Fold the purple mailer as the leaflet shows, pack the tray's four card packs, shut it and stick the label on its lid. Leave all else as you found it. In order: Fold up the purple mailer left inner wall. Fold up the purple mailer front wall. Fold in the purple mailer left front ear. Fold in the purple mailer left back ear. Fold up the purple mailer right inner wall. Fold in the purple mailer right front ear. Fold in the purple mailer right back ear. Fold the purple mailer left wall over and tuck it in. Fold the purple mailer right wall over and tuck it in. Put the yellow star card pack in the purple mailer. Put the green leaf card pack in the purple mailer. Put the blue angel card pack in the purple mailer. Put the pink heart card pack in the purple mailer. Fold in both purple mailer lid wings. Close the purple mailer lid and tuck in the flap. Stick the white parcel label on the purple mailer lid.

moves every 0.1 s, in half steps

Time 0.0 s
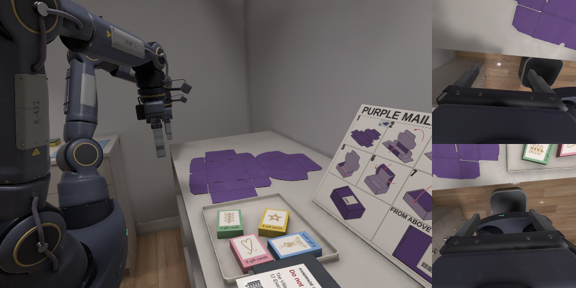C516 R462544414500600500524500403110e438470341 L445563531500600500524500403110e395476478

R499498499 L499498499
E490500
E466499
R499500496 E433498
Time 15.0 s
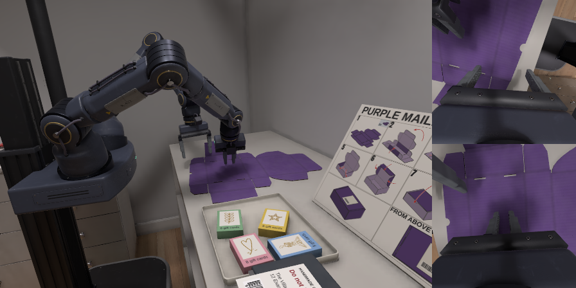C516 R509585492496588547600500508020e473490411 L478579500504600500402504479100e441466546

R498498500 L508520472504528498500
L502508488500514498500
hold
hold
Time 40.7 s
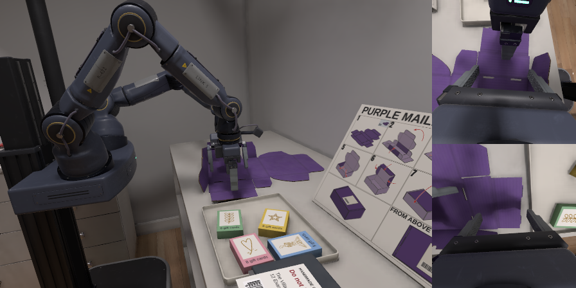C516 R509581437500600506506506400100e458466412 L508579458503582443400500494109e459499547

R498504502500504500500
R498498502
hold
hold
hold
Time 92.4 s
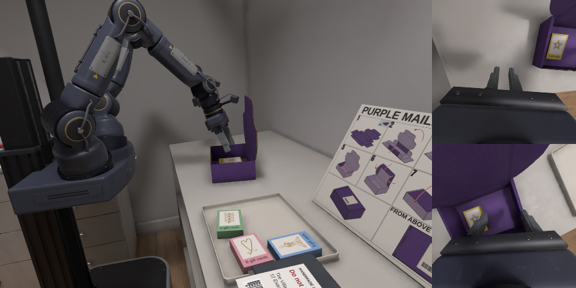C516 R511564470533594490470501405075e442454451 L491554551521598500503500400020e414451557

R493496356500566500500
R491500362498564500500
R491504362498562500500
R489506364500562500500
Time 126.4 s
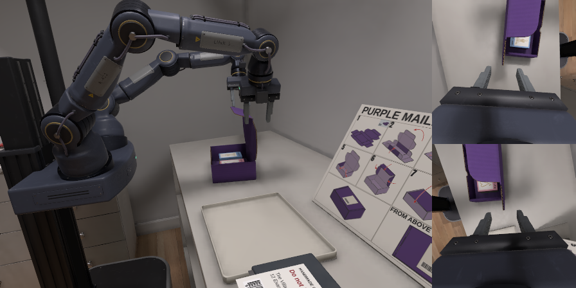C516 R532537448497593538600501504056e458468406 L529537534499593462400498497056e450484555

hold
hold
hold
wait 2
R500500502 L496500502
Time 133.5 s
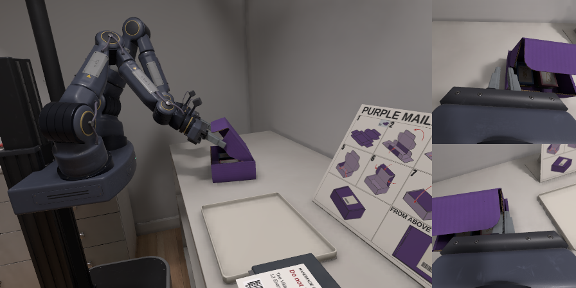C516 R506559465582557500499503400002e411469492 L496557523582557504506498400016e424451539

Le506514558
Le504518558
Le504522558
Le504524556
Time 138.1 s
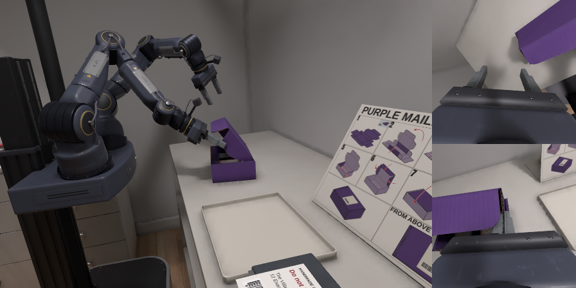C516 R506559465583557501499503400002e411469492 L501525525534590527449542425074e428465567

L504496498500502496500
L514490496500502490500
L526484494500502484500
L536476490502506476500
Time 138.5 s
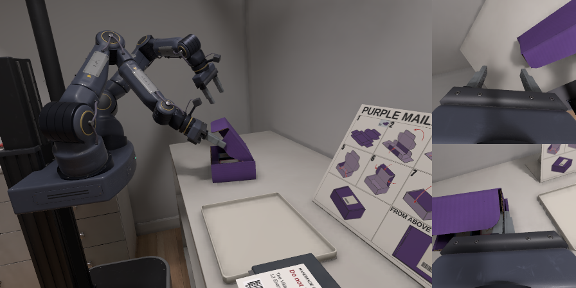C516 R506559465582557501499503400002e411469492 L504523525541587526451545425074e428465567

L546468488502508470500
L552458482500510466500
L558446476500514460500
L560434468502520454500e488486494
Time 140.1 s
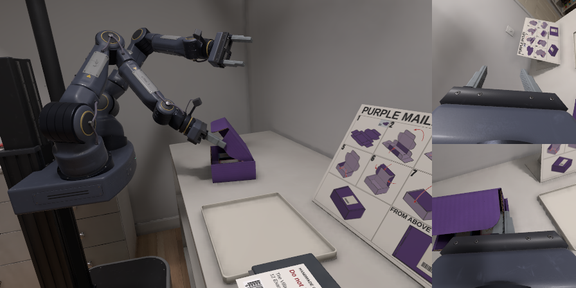C516 R506559465582557501499503400002e411469492 L530485473578518440459587473074e426459558

L470562446514544528500e526508480
L466572458516538538500e526508476
L464576472518530542500e524508472
L462578488522522546500e522508472
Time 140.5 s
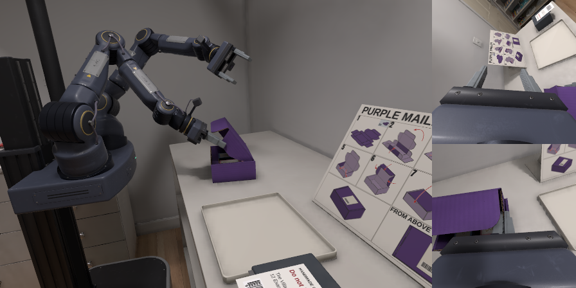C516 R506559465582557501499503400002e411469492 L524498464554539425437578495074e431460553

L460580506528516548500e522508470
L462576524534508546500e520506470
L466572536538502544500e520506470
L466566548540496544500e518506470
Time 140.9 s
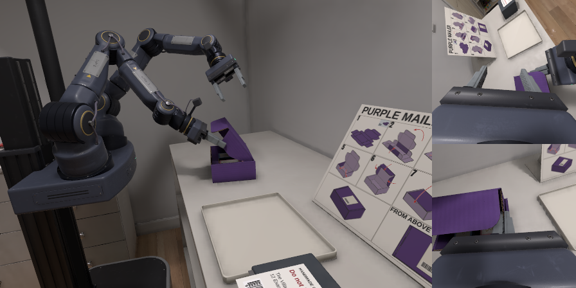C516 R506559465582557501499503400002e411469492 L516517468525573436413546518074e436461547

L468556556540492542500e516506470
L472544562540488536500e516506470
L474534562542484532500e514506472
L476524560540482528500e512508474
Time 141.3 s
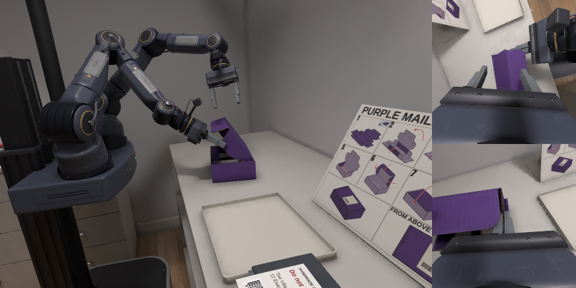C516 R506559465582557501499503400002e411469492 L510527480508591459403517520074e438462541

L478516560538482524500e512506476
L480510554534484520500e510506478
L484502546528484516500e508504480
L486498538526486512500e506504484
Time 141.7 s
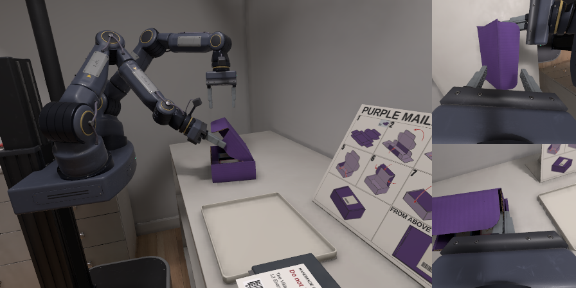C516 R506559465582557501499503400002e411469492 L506530494494599487400495506074e440463537

L488496530520488510500
L490498522516490508500
L492498514510494504500
L496498506506498502500
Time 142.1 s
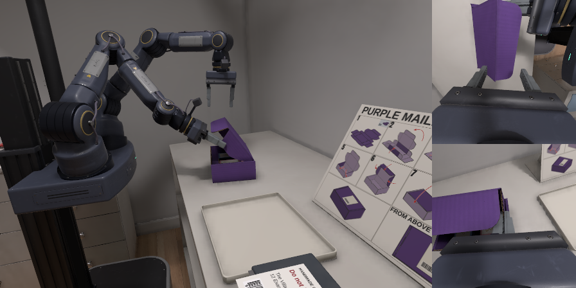C516 R506559465582557501499503400002e411469492 L504530499489599499401489498074e441463535

L498498502
L498498498500500500500
L498498498
hold
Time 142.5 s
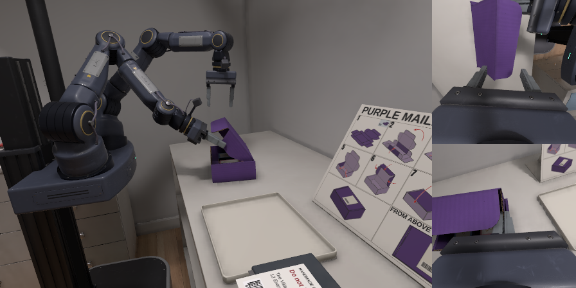C516 R506559465582557501499503400002e411469492 L504530500489599500401489497074e441464534

L496518494500500500495
L494554484
L494574480
L496572482
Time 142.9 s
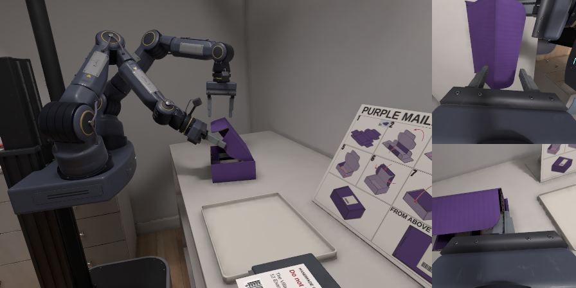C516 R506559465582557501499503400002e411469492 L503542497488599500401488497069e443465534

L498554490500500498500
L496534496500500496500
R498502500500500502514 L496520498500500496500
L496510500500500498500
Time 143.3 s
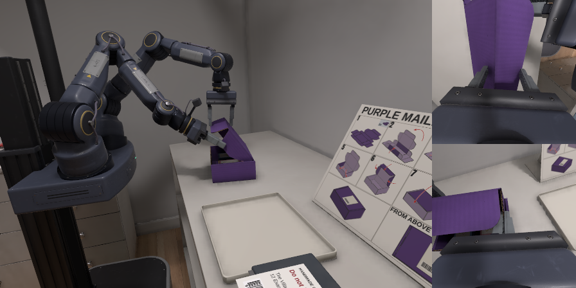C516 R506559465583556501499503400002e411469493 L504548496491600500400491497070e444467534

hold
hold
hold
hold
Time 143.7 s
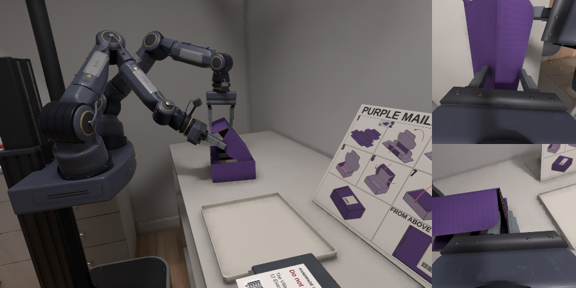C516 R506559465582557501499503400015e411469492 L504548496491600500400491497069e444467534

R490494502
R466486502500498500500
R454482488498498500500 L496504498500500498496
R462488462 L496508498500500492500
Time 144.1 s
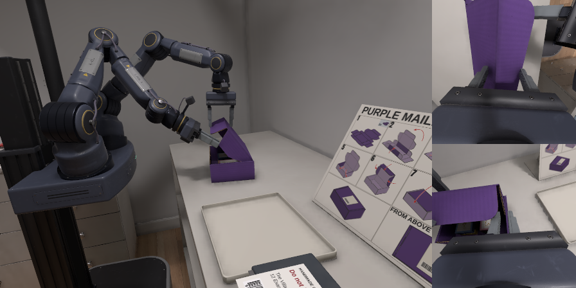C516 R499557463582557501500502400016e406466491 L503549496493600500400493497069e444467534

R478492436 L500512498500500488490
R486488420 L504516498500500484500
R494480408494494502510e558464446 L506518498500500480483
R504476396482484504500 L504518498500500480500
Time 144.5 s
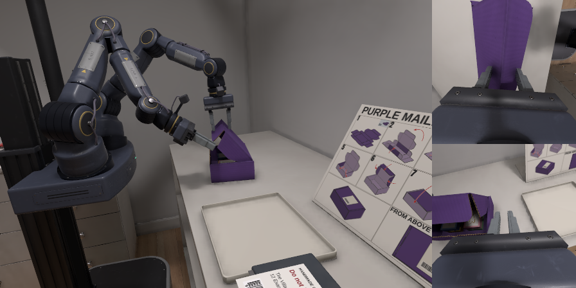C516 R497554445581558502504498400016e415460482 L504552496506600500400506497052e441464535

R516478386472476506500 L506516500500500480494
R524486380466472508500e582472410 L506514500502500480500
R526494382466472508500e580490420 L504510500502500484494
R526498382466472508500e578500422 L504506500500500486500
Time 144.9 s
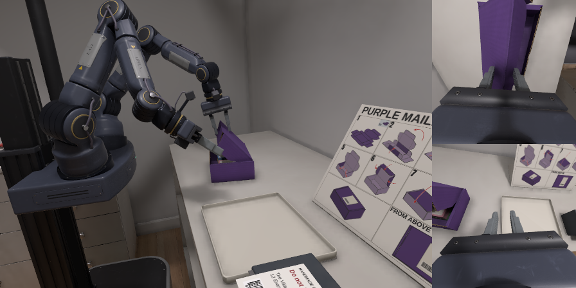C516 R502551419577563504525475406026e432453463 L506555496519598501402519497041e438461535

R526498382468472506500e572508426 L500510500500500484500
R528498378468472506500e570516430 L492520500500498482500
R526498382468474508500e564524438 L484526500500498482500
R528498380466472508500e562530440 L480532500502500480500
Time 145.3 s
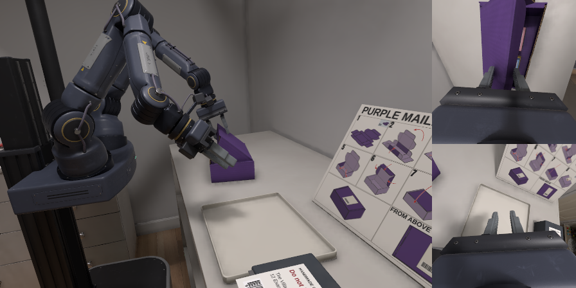C516 R508551393572569503546456423026e447457447 L504559496532595501405532497041e434457533

R516502380466472502500e560534430 L480532500502500482500
R488508382468474490500e554534412 L482532500500500484500
R468512384470474480500e548540394 L484530500500500488500
R462512380470472476500e544550380 L486530500500500492500
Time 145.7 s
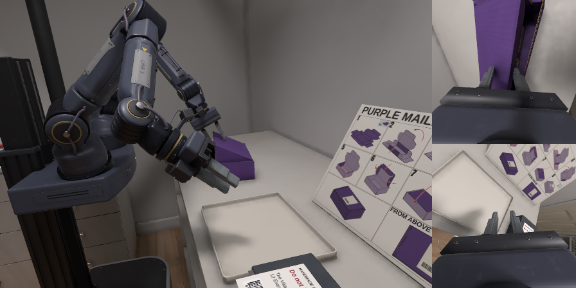C516 R505554367577563503555436447026e459464428 L501565496543590501410543497042e431455526

R462512382470472476500e533558374 L490524500500500496503
R462514384470472476500e523566374 L492520502500500502500
R460516380468472476500e511576370 L488518502500500506516
R460514382468472478500e498580372 L482510502500500512500
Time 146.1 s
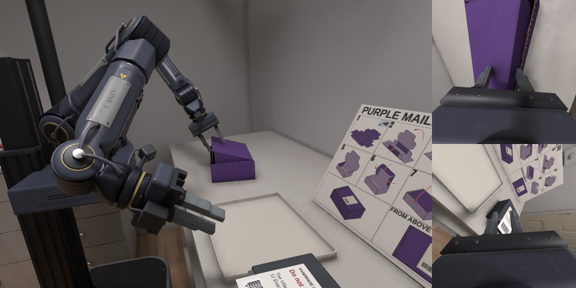C516 R498557341586550508551417475026e464479400 L498569496542591501409542497058e432456523

R464520388470472478500e486586380 L476504502500500516518
R476534394470472476500e478600384 L474510502500500520500
R492544422474476480500 L478514500498500522504
R512542468482484486500 L482518500498500524500
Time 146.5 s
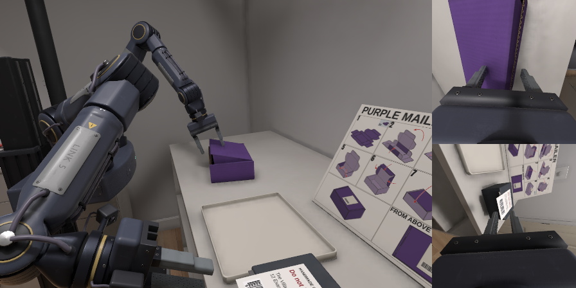C516 R494565321590539517539408503026e460498377 L494572495528596501404528497076e435458529

R520532498488490490500 L486524502498500522500
R512514506 L492528502500500516500
L494528502500500510500
L496522502
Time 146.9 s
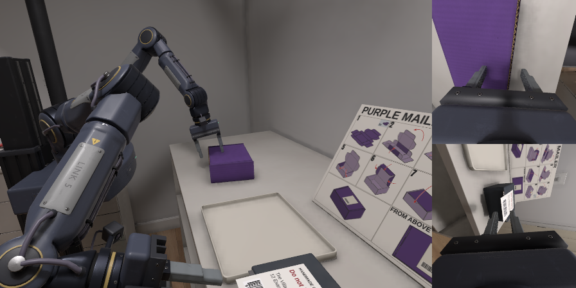C516 R497568322591537518536407507026e460503374 L493576495518598500402518497076e440463532

L496514502
hold
L496502502
L496486502
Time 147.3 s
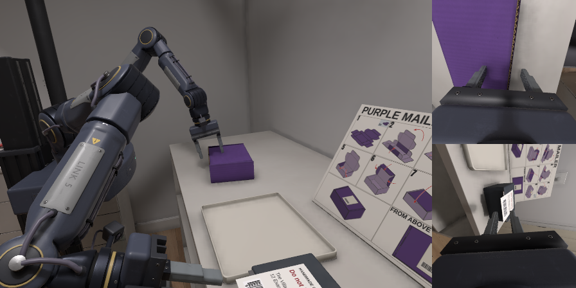C516 R497568322591537518536407507026e460503375 L493577495519598500402519497076e441463531

L496458504498488504500
L494422506496466504500
L494414522494452504460
L500430556492446504460
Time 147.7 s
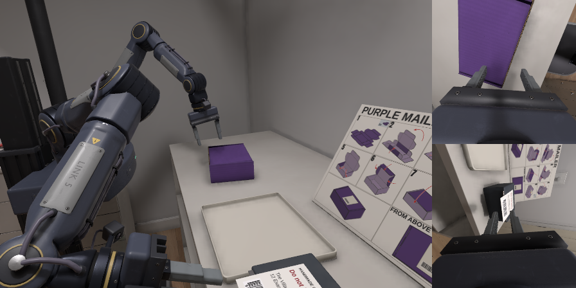C516 R497568322591537518536407507026e460503375 L492562499516599501406516471076e434457534

L508454586492444504460
R498498502 L512474598492446504500
L514484604492446504500
L512486606494446504500
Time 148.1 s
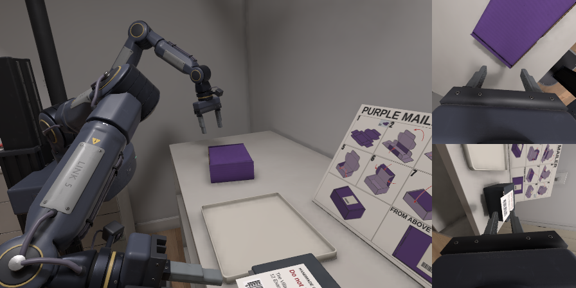C516 R497568322591537518537407507026e460503375 L495556520512599501425509434075e428454544

L512488604494446502500
L512486602494444502460
L510488592494452504469
L508492568496466502500
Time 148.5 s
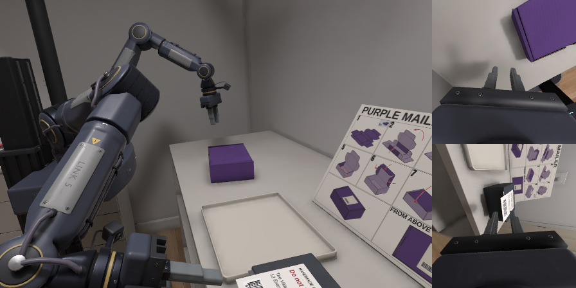C516 R497568322591537518537407507026e460503374 L498554539509600500452505412027e426455550

L504496540498480500500
L500496516498492500500
L498498504
L498500502500500500500
L498500502
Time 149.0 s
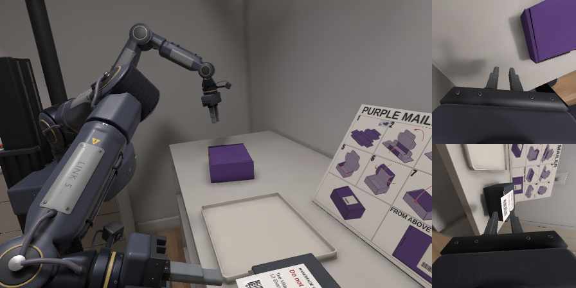C516 R497568322591537518537407507026e460503374 L499554544509600500461503408022e426455552

hold
L498498500
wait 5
R498496502 L498500504
hold
hold
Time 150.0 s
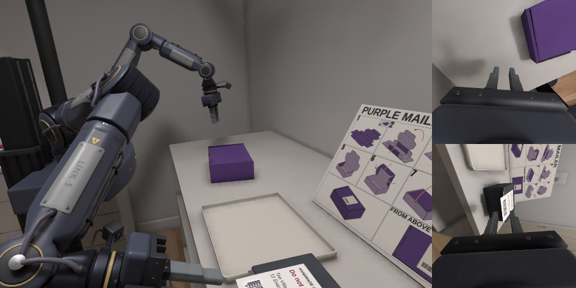C516 R497568322591537518537407507026e460503375 L499554544509600500461503408022e426455552

hold
R502500494
R510504488500498500500
R528510494
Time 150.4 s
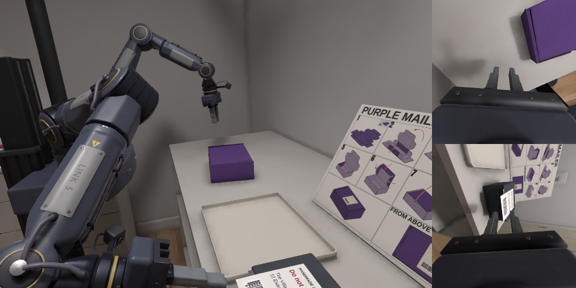C516 R499569320591537519537407507026e459504374 L499554544509600500460503408022e426455552

R544516506
R544516512
R536514510
R522506506 L496498502
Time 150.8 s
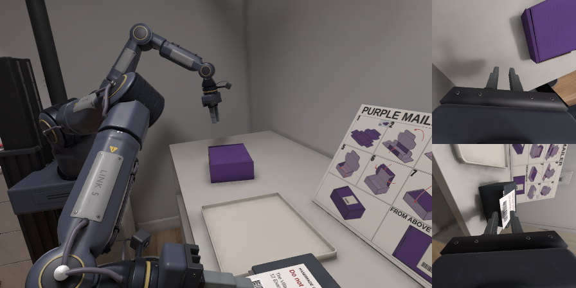C516 R508573322591537519537407507026e461507375 L499554544509600500460503408022e426455552

R512502504498500500474
R504500502
hold
hold
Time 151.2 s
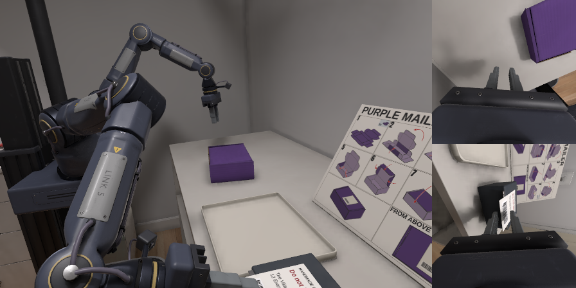C516 R509573322591538519537407508019e462508376 L498554544509600500460503408022e426455552

hold
hold
hold
hold
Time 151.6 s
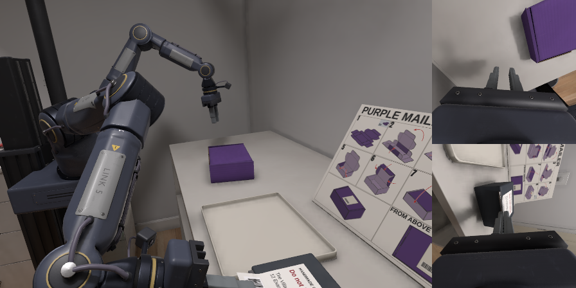C516 R509571322592535519535406508000e462507376 L498554544509600500460503408022e426455552

R494512502
R494506502
R496498502
R498484502498500510500
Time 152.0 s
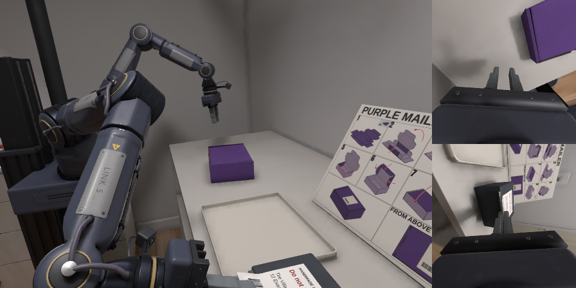C516 R510571322591537519536407507000e462507376 L499554544509600500461503408022e426455552

R500468502498500512500
R506456504496500514500
R510454504496500516500e512468530
R514450506498498514500
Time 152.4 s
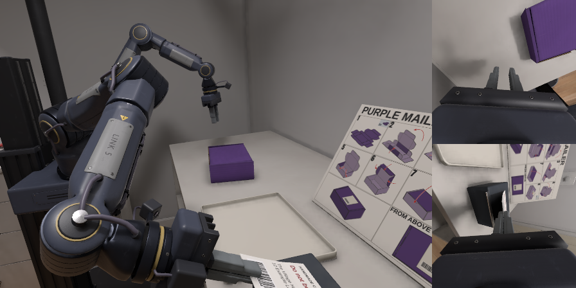C516 R512562323587547518546412509000e463500381 L498554544509600500460503408022e426455552

R510450504498498510500
R498442500500500500500
R486436506502500492500
R476448542502502490500
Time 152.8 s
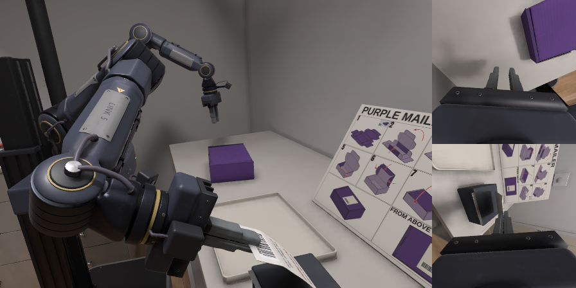C516 R511552323587547518546412509000e462492384 L498554544509600500460503408022e426455552

R472464580500502492500
R478482610500502494500e510442578
R486496624500502494500e510450584
R492504630502504494500e504452584
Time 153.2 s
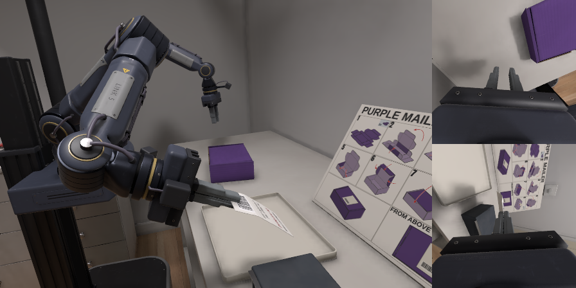C516 R507547348590541516541409508000e464479399 L498554544509600500461503408022e426455552

R492504630502504494500e498454582
R492504628500502494500e494460580
R493504628500502494500e488464580
R493504628502502494500e484468578
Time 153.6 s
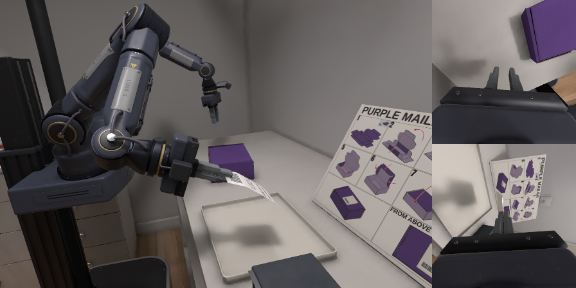C516 R506548376592537513537407506000e462469417 L498554544509600500460503408022e426455552

R491504630502502496500e482470580
R491504628500502496500e482476580
R493504626500502494500e480482582
R492504624502502494500e476488584
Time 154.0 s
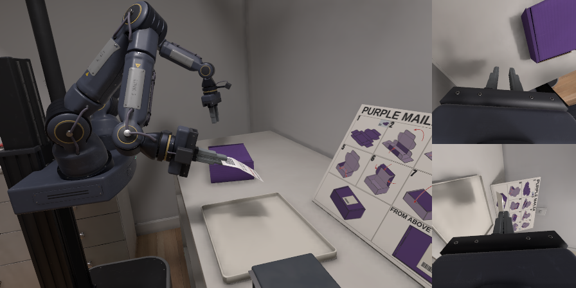C516 R504550403594533512533406505000e458464434 L498554544509600500460503408022e426455552

R491504628502502494500e472490592
R491502630500502494500
R493502626500504494500
R492504624502504494500
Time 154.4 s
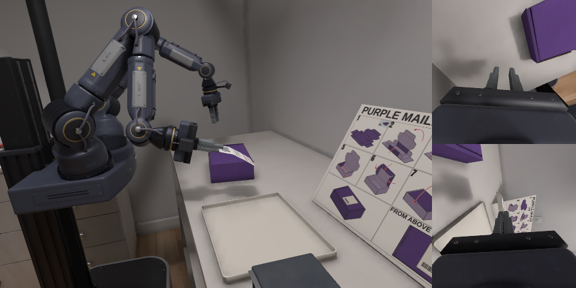C516 R503551431595530509529404504000e450462455 L498554545509600500460503408022e426455552

R492504624502502494500
R492504624500502494500
R493504626500504494500
R491502624502504494500
